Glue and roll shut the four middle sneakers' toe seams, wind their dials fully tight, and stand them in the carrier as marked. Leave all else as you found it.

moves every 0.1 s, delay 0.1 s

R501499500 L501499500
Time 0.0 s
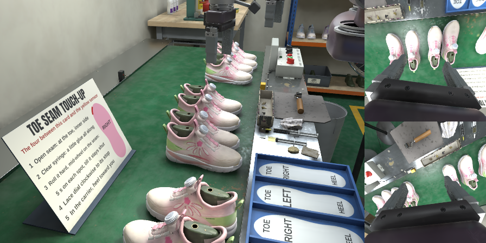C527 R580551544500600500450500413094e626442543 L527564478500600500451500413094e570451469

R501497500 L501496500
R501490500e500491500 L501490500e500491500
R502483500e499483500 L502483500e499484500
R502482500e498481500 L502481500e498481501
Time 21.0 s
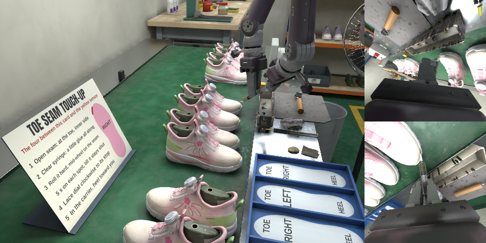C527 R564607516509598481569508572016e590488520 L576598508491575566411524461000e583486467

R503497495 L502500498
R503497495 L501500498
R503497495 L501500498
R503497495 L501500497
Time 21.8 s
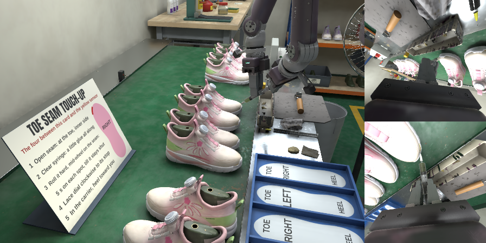C527 R565606514510598481569507572016e590488518 L577598505491574566411524461000e582485467

R503497495 L501500497
R503497495 L501500497
R503497495
L500501498
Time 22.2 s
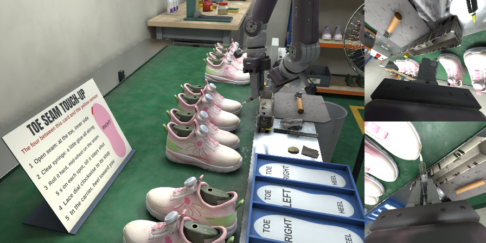C527 R566606513510598481569507572016e590487518 L578598504491575566411524461000e582485467

L500500499
R501498497 L502498498
L504495496
hold
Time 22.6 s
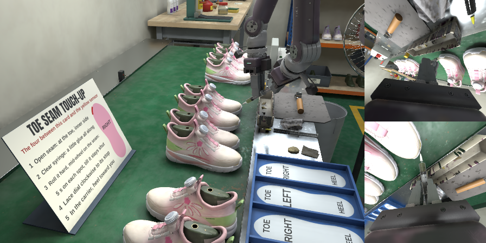C527 R566606512510598480569508572016e590487517 L578597504491575566411524461000e582484467

L502498498
hold
hold
hold
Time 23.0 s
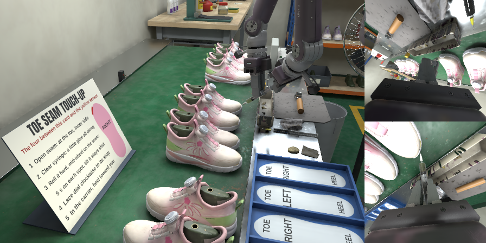C527 R566606512510597480569508572016e590487517 L579597503491575566411524460000e582484467

hold
R500499498
hold
hold
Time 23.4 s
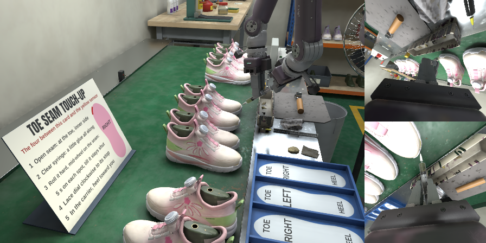C527 R566606512510598480569507572016e590487517 L579597503491575566411524460000e582484467

L501499499
hold
L502499499
R504497498 L506497498
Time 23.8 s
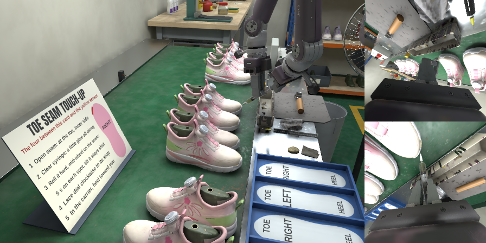C527 R566606512510597480569507572016e590487517 L579597503491575566411524460000e583484467

R510495496 L510495496
R516493492 L515494493
R518492487 L518493487
R511493477 L511494477
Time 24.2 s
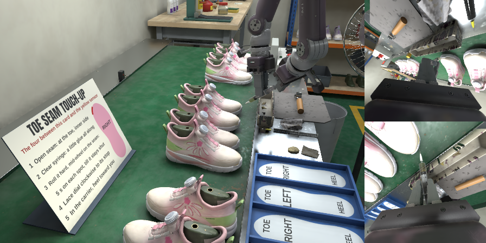C527 R570604510509598480569508572016e593483515 L583595501490575566411524460000e585482468

R501496466 L501497466
R492498455 L492499455
R487499449 L488499448
R485499447 L487500446
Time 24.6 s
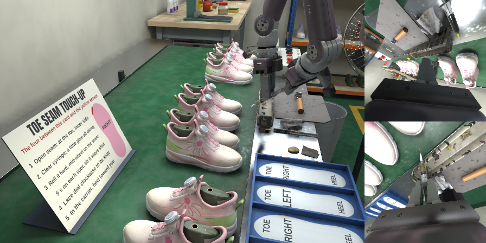C527 R570603495510598481568507573016e591483503 L583594486490575566411524460000e574483455

R486500449 L487501449
R485501459 L486503460
R485503472 L485504472
R486504486 L487504486
